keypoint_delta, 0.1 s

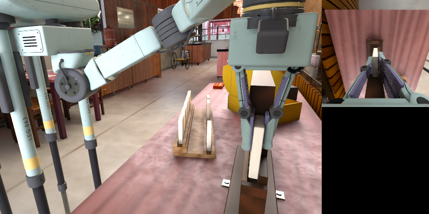R 127 125 264, -1 100 0, -91 -1 41, 11. Base. Camera 1116, -1 30 95, 100 4 0

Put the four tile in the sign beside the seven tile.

R501507500491500505510501496 B500500500
